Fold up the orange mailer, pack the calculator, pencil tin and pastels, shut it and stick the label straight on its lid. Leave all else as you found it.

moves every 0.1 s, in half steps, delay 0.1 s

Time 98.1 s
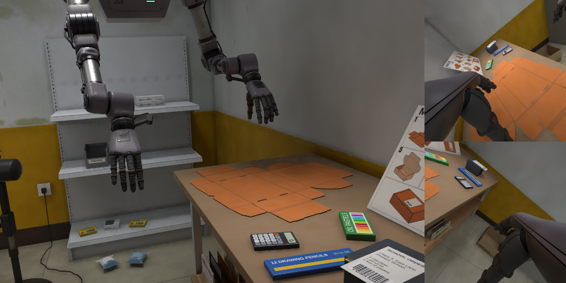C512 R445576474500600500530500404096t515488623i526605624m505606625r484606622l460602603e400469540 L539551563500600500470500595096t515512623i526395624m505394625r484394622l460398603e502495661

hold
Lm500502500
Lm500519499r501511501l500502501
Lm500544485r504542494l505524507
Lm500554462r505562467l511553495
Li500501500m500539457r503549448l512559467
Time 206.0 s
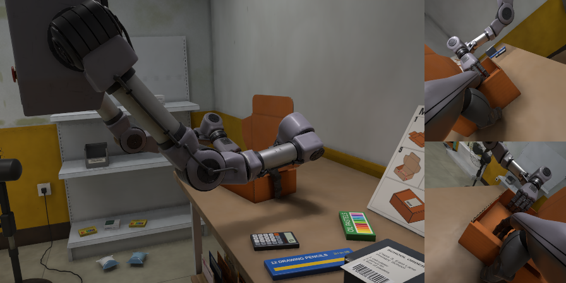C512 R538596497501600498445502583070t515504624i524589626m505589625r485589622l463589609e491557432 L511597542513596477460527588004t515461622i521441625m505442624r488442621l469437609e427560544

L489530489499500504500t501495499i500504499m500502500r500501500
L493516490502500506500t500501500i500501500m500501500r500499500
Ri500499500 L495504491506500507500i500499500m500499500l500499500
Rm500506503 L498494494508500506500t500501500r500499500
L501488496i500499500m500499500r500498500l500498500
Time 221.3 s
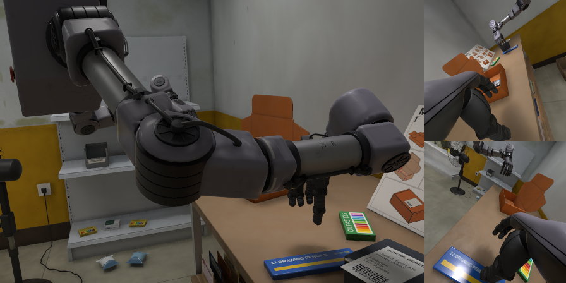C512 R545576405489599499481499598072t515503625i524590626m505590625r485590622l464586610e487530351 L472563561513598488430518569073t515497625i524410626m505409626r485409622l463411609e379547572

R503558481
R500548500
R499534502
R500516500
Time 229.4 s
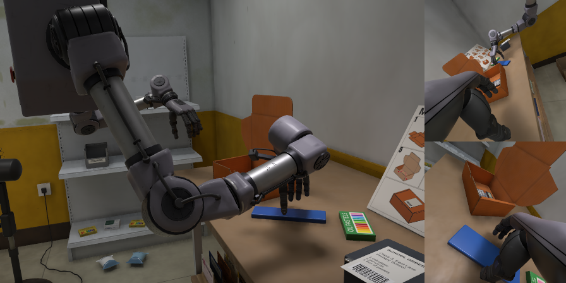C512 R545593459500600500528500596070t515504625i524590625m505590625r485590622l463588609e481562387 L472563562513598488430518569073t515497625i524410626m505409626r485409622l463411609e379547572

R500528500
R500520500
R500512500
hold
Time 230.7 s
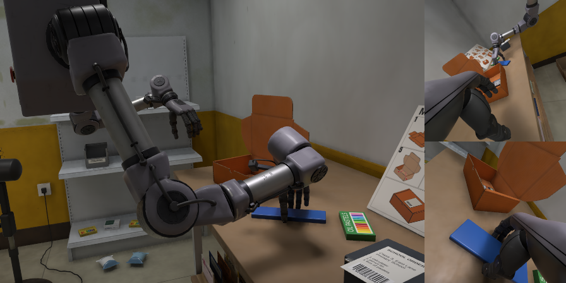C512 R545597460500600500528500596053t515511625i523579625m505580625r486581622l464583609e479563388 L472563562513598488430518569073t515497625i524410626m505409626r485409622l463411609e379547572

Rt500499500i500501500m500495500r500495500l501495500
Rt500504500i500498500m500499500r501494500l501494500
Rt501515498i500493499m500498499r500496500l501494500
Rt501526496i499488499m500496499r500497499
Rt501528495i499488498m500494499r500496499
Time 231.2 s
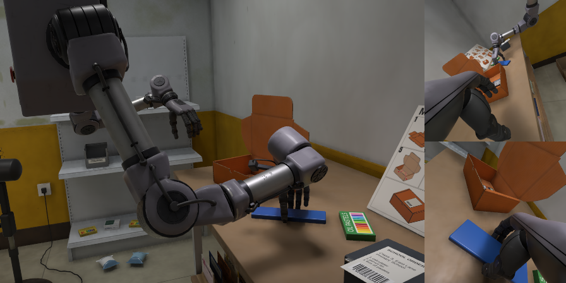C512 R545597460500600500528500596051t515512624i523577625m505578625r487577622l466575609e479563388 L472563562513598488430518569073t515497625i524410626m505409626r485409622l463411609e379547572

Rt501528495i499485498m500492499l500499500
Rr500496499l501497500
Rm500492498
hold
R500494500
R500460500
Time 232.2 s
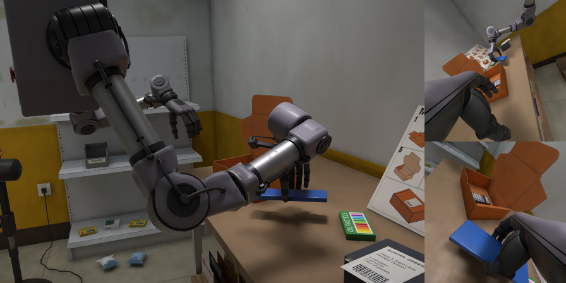C512 R545579460500600500528500596049t515513624i523577626m505577625r487577622l467572609e486559386 L472563562513598488430518569073t515497625i524410626m505409626r485409622l463411609e379547572

R523430537500514500500
R529452546501516502500
R528470542501514502500
R522482533500512500500t503528494
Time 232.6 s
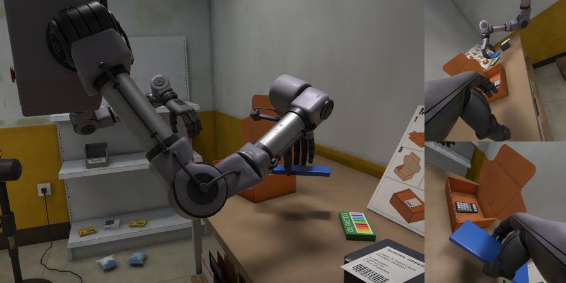C512 R550568468499600500538500592049t515513624i523577626m505577625r487577622l467572609e493557397 L472563562513598488430518569073t515497625i524410626m505409626r485409622l463411609e379547572

R515488523499508498500
R507496510500504500500
R503498503500502500500
hold
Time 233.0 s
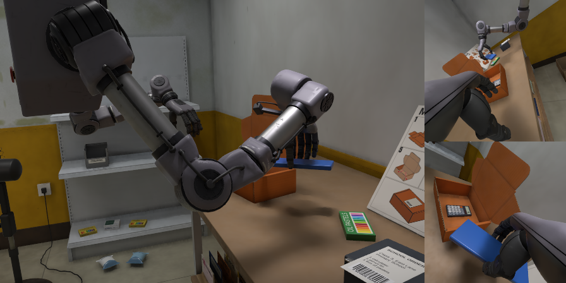C512 R552567471499600500542500591049t515513624i523577626m505578625r487577622l467572609e494557401 L472563562513598488430518569073t515497625i524410626m505409626r485409622l463411609e379547572

hold
hold
B499506498
B498518495
B496531491
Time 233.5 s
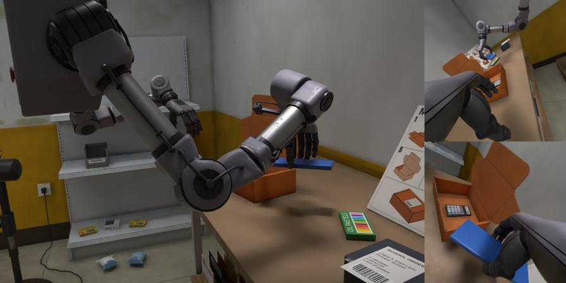C512 R551566471500600500543500590049t515513624i523577626m505578625r487577622l467572609e492557403 L472563563513598488430518569073t515497625i524410626m505409626r485409622l463411609e378547575

B495543487
B494551485
B494558483
B493563481
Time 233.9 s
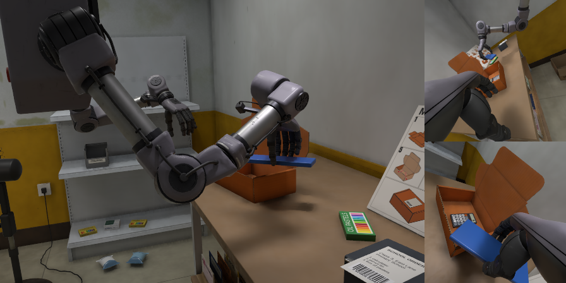C512 R540567483500600500546500589049t515513624i523577626m505578625r487577622l467572609e479557416 L464563578512598487433518572073t515497625i524410626m505409626r485409622l463411609e372547593

B493566480
B493565481
B494560482
B494555483
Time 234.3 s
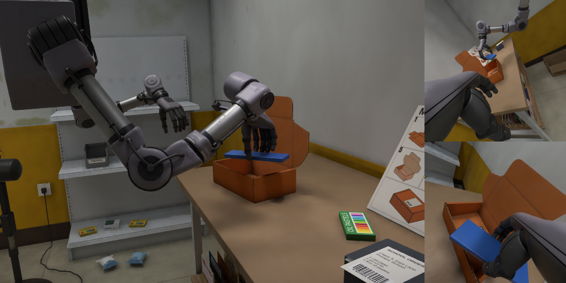C512 R526567500500600500551500586049t515513624i523577626m505578625r487577622l467572609e461557436 L456563598512598487437518576073t515497625i524410626m505409626r485409622l463411609e365547618

B495547486
B496535490
B497523493
B499511496
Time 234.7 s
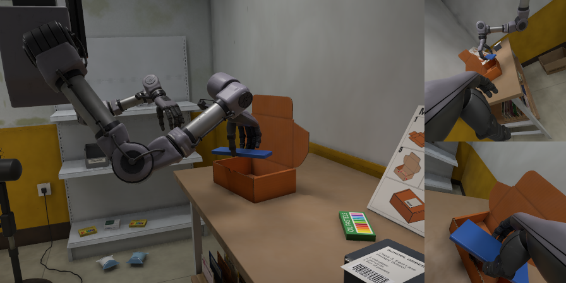C512 R518567509500600500554500584049t515513624i523577626m505578625r487577622l467572609e451557448 L452563610511598486440518578073t515497625i524410626m505409626r485409622l463411609e361547634

hold
hold
hold
hold
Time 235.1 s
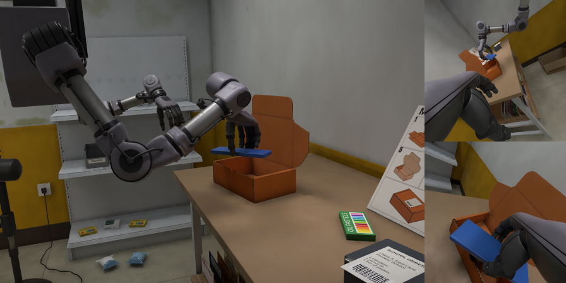C512 R519566509500600500554500584049t515513624i523577626m505578625r487577622l467572609e451557448 L452563610511598486440518578073t515497625i524410626m505409626r485409622l463411609e361547634

hold
hold
R516506514500508500500
R531514531500514500500
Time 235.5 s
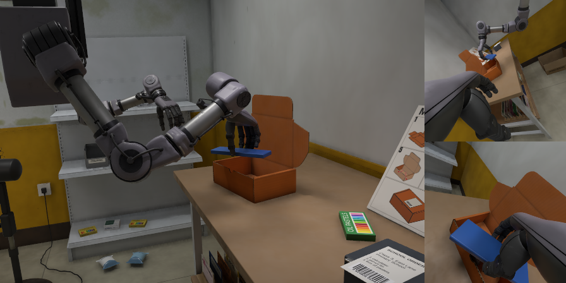C512 R520567510500600500556500583049t515513624i523577626m505578625r487577622l467572609e451558449 L452563610511598486440518578073t515497625i524410626m505409626r485409622l463411609e361547634

R538516539500516500500
R535514536499516498500
R528512525500514500500
R519510517500510500500
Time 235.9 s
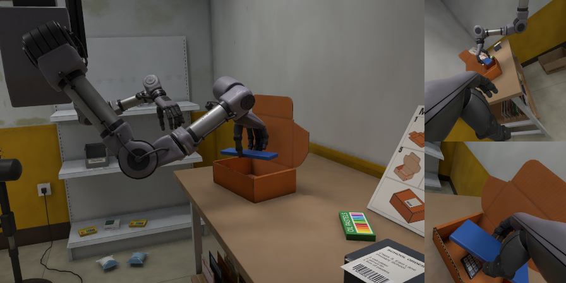C512 R527571517499600500565500576049t515513624i523577626m505578625r487577622l467572609e453558459 L452563610511598486440518578073t515497625i524410626m505409626r485409622l463411609e361547634

R511504509
hold
hold
hold
hold
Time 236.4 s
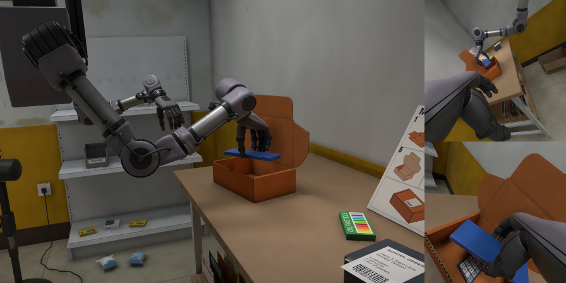C512 R528571518500600500567500575049t515513624i523577626m505578625r487577622l467572609e454558461 L452563610511598486440518578073t515497625i524410626m505409626r485409622l463411609e361547634

hold
R502498499
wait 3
R498516501
R498534501
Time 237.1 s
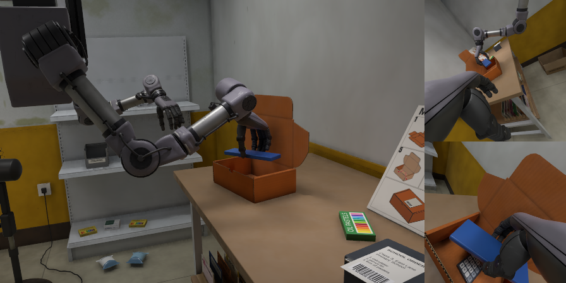C512 R528571518500600500567500575049t515513624i523577626m505578625r487577622l467572609e454558461 L452563610511598486440518578073t515497625i524410626m505409626r485409622l463411609e361547634

R498552501
R498562501
R500566500
R500564500t501527495i499485497r500497500
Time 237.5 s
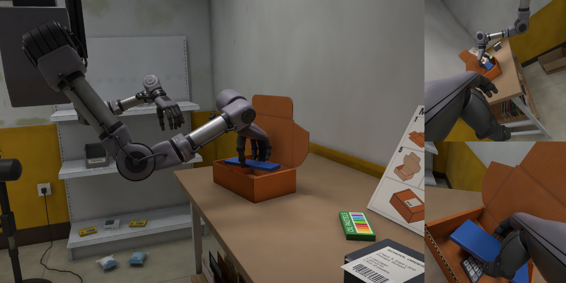C512 R528583518499600500567500575049t515513624i523577626m505578625r487577622l467572609e449561461 L452563610511598486440518578073t515497625i524410626m505409626r485409622l463411609e361547634

R500550500
R500534500
R500518500
R500512500
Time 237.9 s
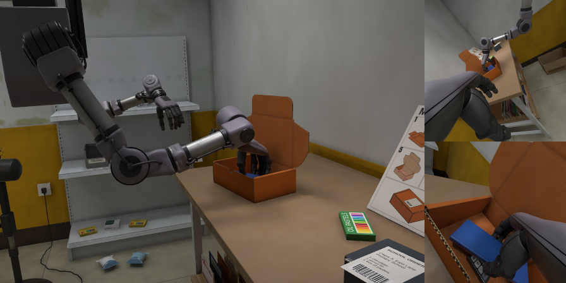C512 R528592519500600500567500575049t515513624i523577626m505578625r486578622l467572609e446563461 L452563610511598486440518578073t515497625i524410626m505409626r485409622l463411609e361547634

hold
hold
hold
Rt501514498i500492499m500496499r500498500
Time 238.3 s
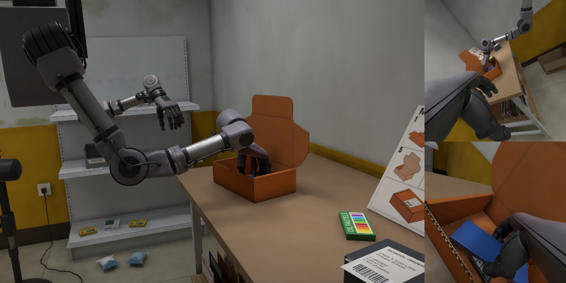C512 R528593518500600500567500575050t515513624i523577626m505578625r486578622l467572609e446563461 L452563610511598486440518578073t515497625i524410626m505409626r485409622l463411609e361547634

Rt501500500i500499500m500499500r500499500
Rt500499500i500501500m500501500r500501500l500501500
hold
Rt500501500i500501500m500502500r500502500l500502500
Rt499500500i500501500r500502500l500502500
Rt500496500i501505500m500505500r500505500l499505500
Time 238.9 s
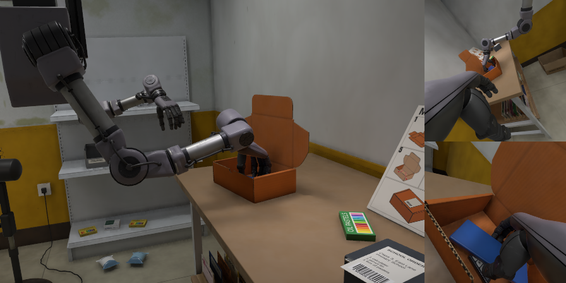C512 R528593519500600500567500575054t515510624i523579626m505580625r486580622l466573609e446563461 L452563610511598486440518578073t515497625i524410626m505409626r485409622l463411609e361547634

Rt500494500i501508500m500508500r499508500l498508500
Rt501494500i501508500m500508500r499508500l497513500
Rt500497500l498509500
Rl499504500
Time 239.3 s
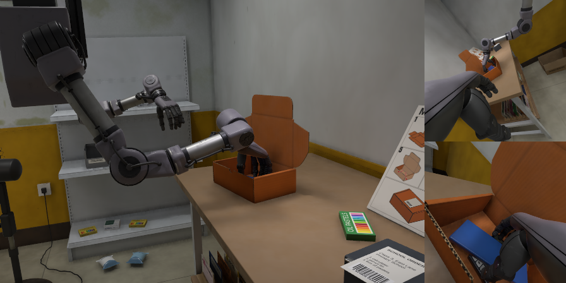C512 R528593519500600500567500575069t515504624i524588626m505589625r485589622l464587609e446563461 L452563610511598486440518578073t515497625i524410626m505409626r485409622l463411609e361547634

Rt500501500
R500476500
R500432500
R500404494499496498500t500498500i500503500m500503500r500503500l500502500
R497408482499492498500
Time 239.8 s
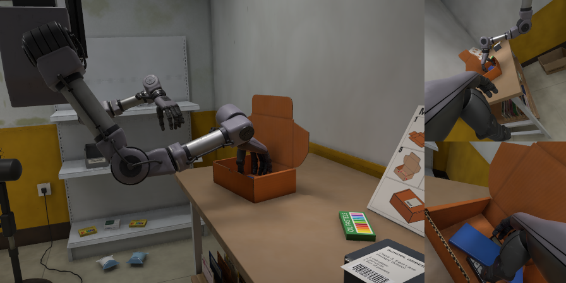C512 R528584519500600500566500575069t515505624i524588626m505589625r485589622l464587609e449561460 L452563610511598486440518578073t515497625i524410626m505409626r485409622l463411609e361547634

R490436465500482500500m500502500l499503499
R487468446499470498500
R483490432499462496500
R481500426501460498500
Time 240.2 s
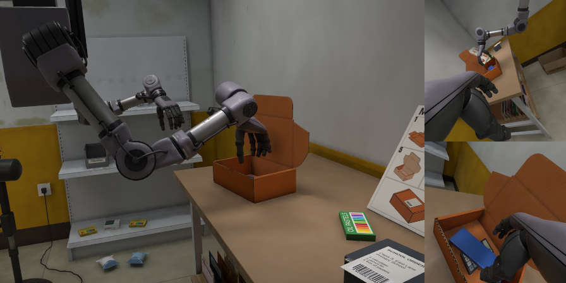C512 R526573510502600500553499585073t515503624i525591626m505591625r485592622l463588609e452557449 L452563610511598486440518578073t515497625i524410626m505409626r485409622l463411609e361547634

R482500430501462498500
R482500428501462496500
R482500430499462496500
R482502428499460498500
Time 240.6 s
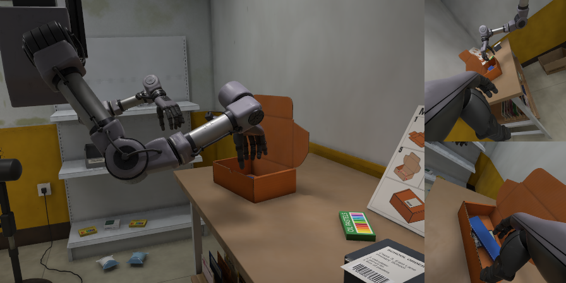C512 R522572495506600502527497596073t515503624i525591626m505591625r485592622l463588609e451552434 L452563610511598486440518578073t515497625i524410626m505409626r485409622l463411609e361547634

R482500430499462498500
R482500430499462496500
R482500428499462496500
R482500428501462496500
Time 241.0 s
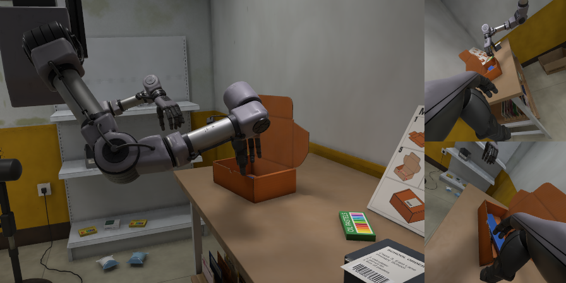C512 R518572480508600503499497600073t515503624i525591626m505591625r485592622l463588609e450547424 L452563610511598486440518578073t515497625i524410626m505409626r485409622l463411609e361547634

R482500430501462496500
R482500430499460496500
R485500438499464498500
R488500449499472498500
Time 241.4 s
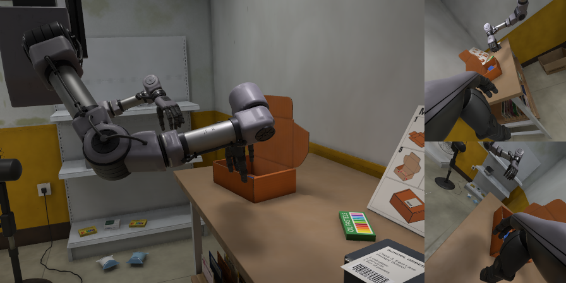C512 R515572465510599506471497596073t515503624i525591626m505591625r485592622l463588609e449542416 L452563610511598486440518578073t515497625i524410626m505409626r485409622l463411609e361547634

R491500461498480499500
R493500475498486499500
R496500487500492500500
R498500494
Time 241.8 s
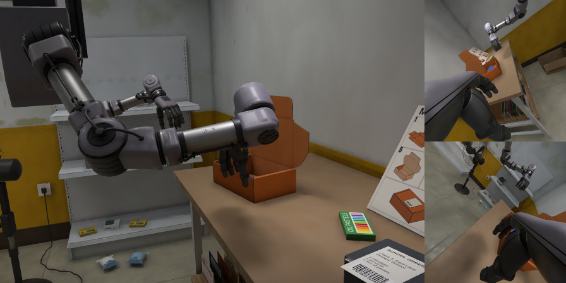C512 R513572458510599507458498591073t515503624i525591626m505591625r485592622l463588609e448540414 L452563610511598486440518578073t515497625i524410626m505409626r485409622l463411609e361547634

hold
hold
hold
B500497502
B502490508
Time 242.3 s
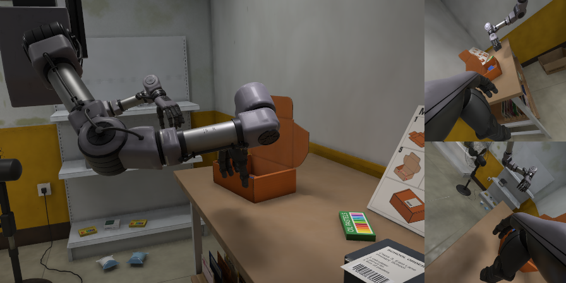C512 R513572458510599508457497590073t515503624i525591626m505591625r485592622l463588609e449540414 L452563610511598486440518578073t515497625i524410626m505409626r485409622l463411609e361547634

B504480517
B506469526
B508459534
B510451541
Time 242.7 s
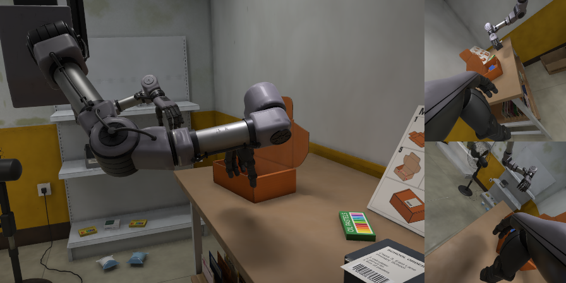C512 R521572457509599508452497588073t515503624i525591626m505591625r485592622l463588609e462540409 L451563606512598487436518575073t515497625i524410626m505409626r485409622l463411609e359547622

B511445546
R502500499 B513439551
B514435555
B515432558
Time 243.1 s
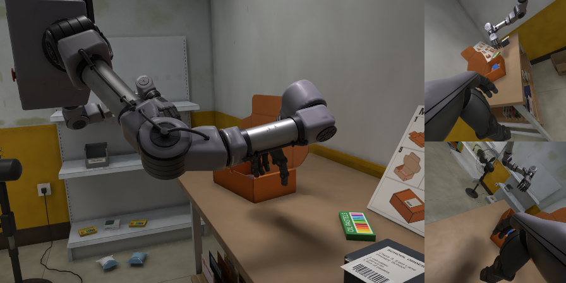C512 R538572457508599509442497581073t515503624i525591626m505591625r485592622l463588609e482540403 L451563597514598488427518566073t515497625i524410626m505409626r485409622l463411609e358547604

B514433556
B514434555
B514437554
B513442549
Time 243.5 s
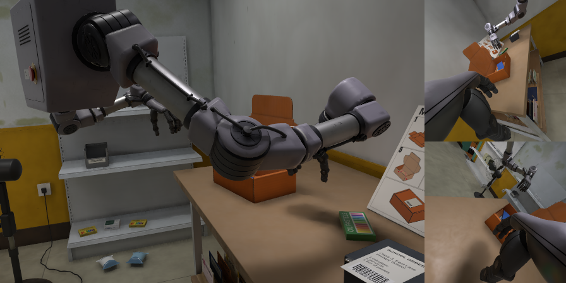C512 R561572460506599510429497571073t515503624i525591626m505591625r485592622l463588609e516540398 L452563583515598491417518553073t515497625i524410626m505409626r485409622l463411609e359547575

B511448544
B509455537
B506465529
B504474522
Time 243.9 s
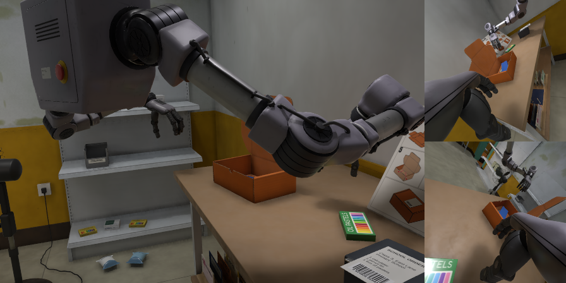C512 R581572466505599511420497560073t515503624i525591626m505591625r485592622l463588609e547540398 L456563573517598493411518541073t515497625i524410626m505409626r485409622l463411609e365547550

B503486513
hold
hold
hold
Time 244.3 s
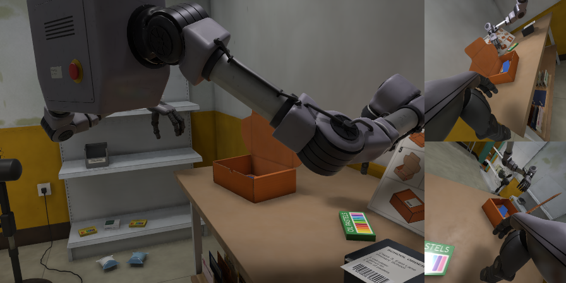C512 R586572468505599511418497557073t515503624i525591626m505591625r485592622l463588609e551540399 L457563571517598494409518538073t515497625i524410626m505409626r485409622l463411609e366547546

hold
hold
hold
hold
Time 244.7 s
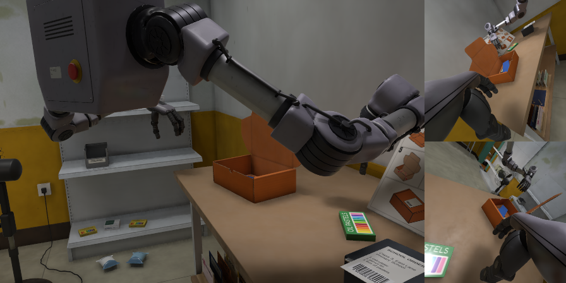C512 R585572468505599511418497557073t515503624i525591626m505591625r485592622l463588609e551540399 L457563571517598494409518538073t515497625i524410626m505409626r485409622l463411609e366547547

R496500478500492500500
R493500452501482498500
R490500426501474498500
R488500414501468498500
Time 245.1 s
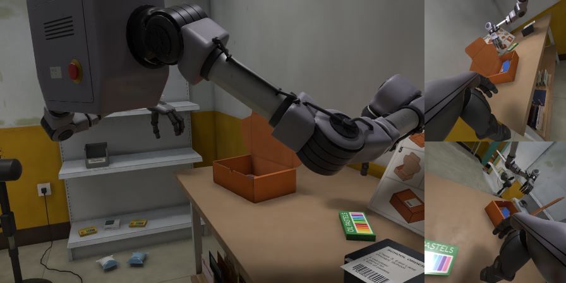C512 R584572462505599513413498550073t515503624i525591626m505591625r485592622l463588609e550536391 L457563571517598494409518538073t515497625i524410626m505409626r485409622l463411609e366547547

R487500410501466498500
R485504411501466498500
R490524426501474498500
R491546446499480498500
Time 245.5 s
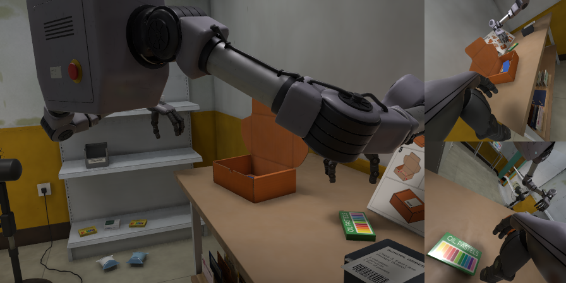C512 R581573443504599515404500528073t515503624i525591626m505591625r485592622l463588609e549525377 L457563571517598493409518538073t515497625i524410626m505409626r485409622l463411609e366547547

R494556473
R498556492500496500500
R500542500
R500528500
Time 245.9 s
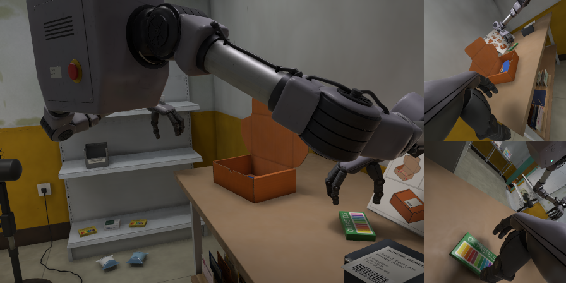C512 R580584438503599516402500521073t515503624i525591626m505591625r485592622l463588609e547530378 L456563571517598494409518538073t515497625i524410626m505409626r485409622l463411609e366547547

R500514500
R500506500
hold
hold
